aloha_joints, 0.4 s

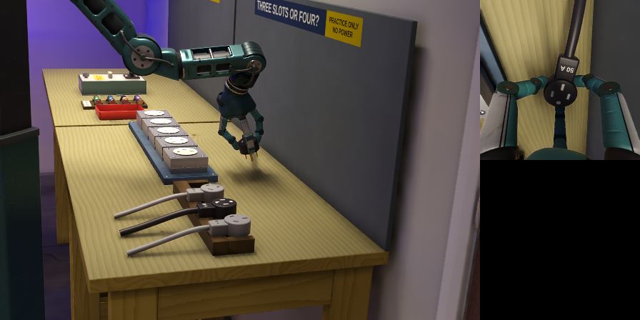R joints 51 34 62 26 -112 31, 444 -352 85, 29 -19 -94, 13 -96 24, 46, tips 0 -31 152, 27 16 152, -28 16 152. Torso joints 811. Base. Camera -1113 -1110 568, 86 43 -29, 46 -89 5
[0.889, 0.596, 1.088, 0.454, -1.955, 0.536, 0.31, 0.000, -0.031, 0.152, 0.027, 0.016, 0.152, -0.028, 0.016, 0.152, 0.811, 0.000, 0.000, 0.000]

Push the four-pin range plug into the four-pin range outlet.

[0.834, 0.409, 1.456, 0.638, -1.959, 1.000, 0.21, 0.000, 0.001, 0.136, -0.014, -0.005, 0.125, 0.013, -0.006, 0.126, 0.812, 0.000, 0.000, 0.000]
